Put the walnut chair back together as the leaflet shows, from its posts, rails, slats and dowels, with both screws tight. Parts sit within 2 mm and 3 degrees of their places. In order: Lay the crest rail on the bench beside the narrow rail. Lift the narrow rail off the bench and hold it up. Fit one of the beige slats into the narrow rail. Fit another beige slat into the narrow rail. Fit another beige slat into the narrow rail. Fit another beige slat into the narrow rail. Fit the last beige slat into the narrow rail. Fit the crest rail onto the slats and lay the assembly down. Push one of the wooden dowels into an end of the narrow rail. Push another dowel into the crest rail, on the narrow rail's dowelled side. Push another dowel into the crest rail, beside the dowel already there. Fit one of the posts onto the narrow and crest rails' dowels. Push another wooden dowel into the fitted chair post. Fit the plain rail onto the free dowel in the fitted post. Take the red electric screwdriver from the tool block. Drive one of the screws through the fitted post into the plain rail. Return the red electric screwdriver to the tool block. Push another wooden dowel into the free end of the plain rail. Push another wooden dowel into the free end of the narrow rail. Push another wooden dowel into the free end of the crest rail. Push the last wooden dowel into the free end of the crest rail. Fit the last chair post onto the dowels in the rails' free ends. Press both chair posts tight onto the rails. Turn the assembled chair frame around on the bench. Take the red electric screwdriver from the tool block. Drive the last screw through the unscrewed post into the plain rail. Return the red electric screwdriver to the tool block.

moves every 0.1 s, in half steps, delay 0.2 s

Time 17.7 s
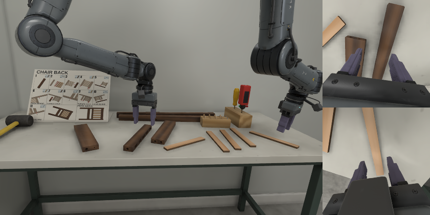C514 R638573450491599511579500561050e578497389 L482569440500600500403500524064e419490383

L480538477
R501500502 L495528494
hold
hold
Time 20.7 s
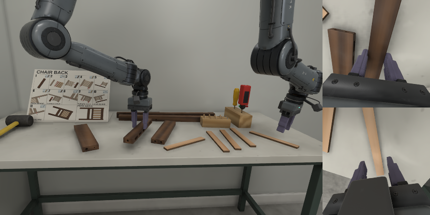C514 R637573450491599511579500561050e578497389 L479573449501600500403501524039e424491381

L526492518
L509498508500500497500
hold
hold
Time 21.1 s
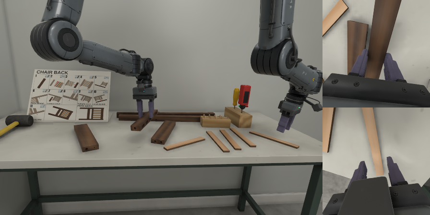C514 R638573450491599511579500561050e578497389 L486564453507600498403507524039e433492379

R501520502
R500542500
R499548498
R500544500
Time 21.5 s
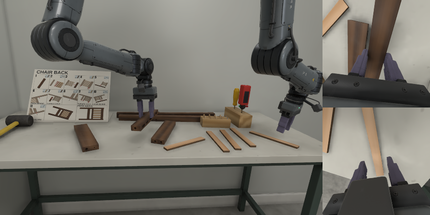C514 R638575450491599511579500561050e579497388 L485564453507600498403507525039e433492379

R501538502
R500532500
R500518500
R502506499
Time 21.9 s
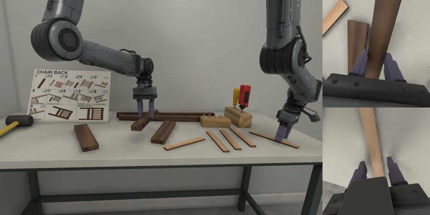C514 R638585450491599511579500561050e584496388 L485564453507600498403507525039e433492379

hold
R499500498499502498460
R500500500499502498460
R498500501500500500460
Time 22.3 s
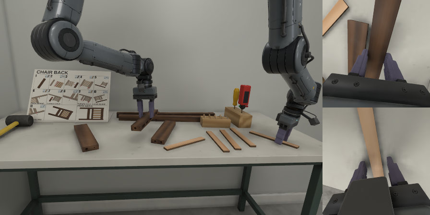C514 R638587450491599511579500561050e585496388 L485564453507600498403507525039e433492379

hold
hold
R500500500500500500462
hold
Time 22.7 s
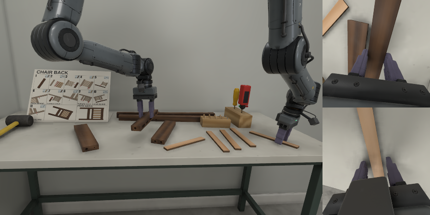C514 R638587450492599511579500561038e585496387 L485564453507600498403507525039e433492379

hold
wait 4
R500472500
R497444500
R486424499500496500500
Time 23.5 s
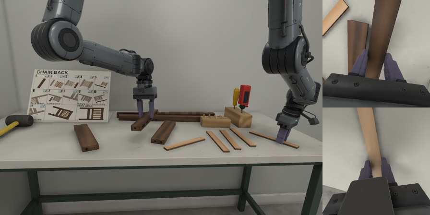C514 R638587450492599511579500561025e585496387 L485564453507600498403507525039e433492379

R468418493500492500500
R440438483497488497500
R413466475495484497500
R399480471496480498500
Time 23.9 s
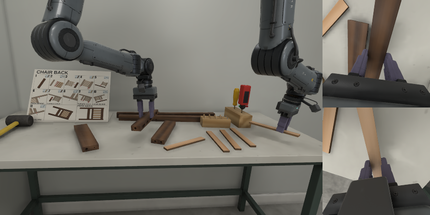C514 R634572449492599511578499563025e575498387 L486564453507600498403507525039e433492379

R397482472497480497500
R398484474496480495500
R400484473496480495500
R400484473496480498500
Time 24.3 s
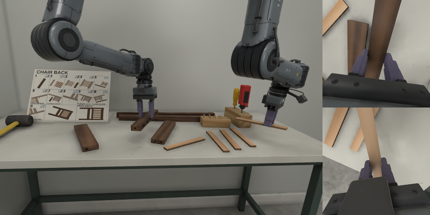C514 R614565443494600507568498573025e559498377 L485564453507600498403507525039e433492379

R401484474496480498500
R401484477497480497500
R403484476496480495500
R401484474496480495500
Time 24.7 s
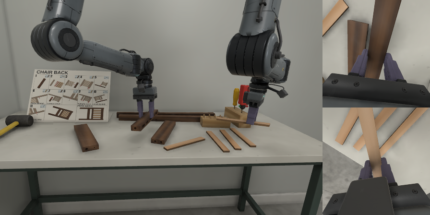C514 R592562438497600503556499583025e551496362 L485564453507600498403507525039e433492379

R401484474497480497500
R401484474497480497500
R401484474496480498500
R400484475496480498500
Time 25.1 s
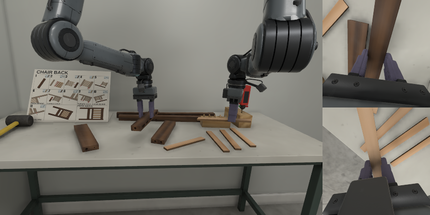C514 R570558432501600501543499590025e559492347 L485564453507600498403507525039e433492379

R400484475496480495500
R403484473496478495500
R403488476497480497500
R403502483496484498500
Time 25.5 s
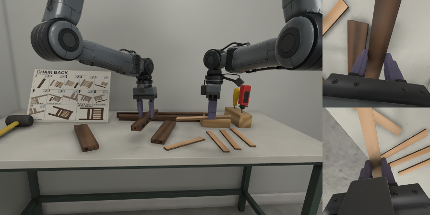C514 R548554426504600498529500596025e571491344 L485564453507600498403507525039e433492379

R411520492496488498500
R433532502499494498500
R458534507
R482522507
